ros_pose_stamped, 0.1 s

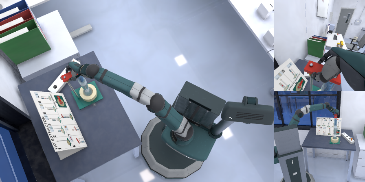R 134 -718 409, 47 -32 -82, -56 -83 0, 21, tips 15 22 124, 15 71 125, 7 45 62. Base. Camera 487 -43 1959, -28 -18 -94, -50 87 -1
pose: {position: {x: 0.1342, y: -0.7184, z: 0.4094}, orientation: {x: 0.912, y: -0.281, z: 0.287, w: 0.086}}
gripper: {position: 0.0208}
thumb: {thumb_x: 0.0149, thumb_y: 0.0225, thumb_z: 0.1244}
index: {index_x: 0.0148, index_y: 0.0713, index_z: 0.1253}
middle: {middle_x: 0.0066, middle_y: 0.0454, middle_z: 0.0624}
base: {forward: 0.0000, left: 0.0000, turn_left: 0.000}

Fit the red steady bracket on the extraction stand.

pose: {position: {x: 0.1342, y: -0.7185, z: 0.4042}, orientation: {x: 0.912, y: -0.281, z: 0.287, w: 0.086}}
gripper: {position: 0.0055}
thumb: {thumb_x: 0.0170, thumb_y: 0.0446, thumb_z: 0.1183}
index: {index_x: 0.0179, index_y: 0.0493, index_z: 0.1193}
middle: {middle_x: 0.0066, middle_y: 0.0454, middle_z: 0.0623}
